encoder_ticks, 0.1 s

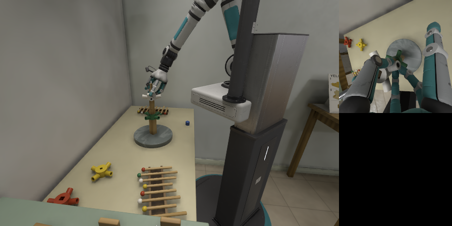R joints -27 12 132 50 29 95, 423 287 279, 8 45 -89, -35 -82 -45, 14, tips 0 -18 146, 100 -32 140, 8 11 145, -8 10 146, -100 -33 140. Torso joints 700. Base. Camera -415 747 576, 75 -52 -41, -57 -82 0
1743,2182,3545,2615,2374,3134,14,0,-18,146,100,-32,140,8,11,145,-8,10,146,-100,-33,140,700,0,0,2048

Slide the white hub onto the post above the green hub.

1745,2185,3546,2620,2373,3126,15,-1,15,121,100,-33,140,4,-14,129,-3,-18,127,-100,-33,140,700,0,0,2048
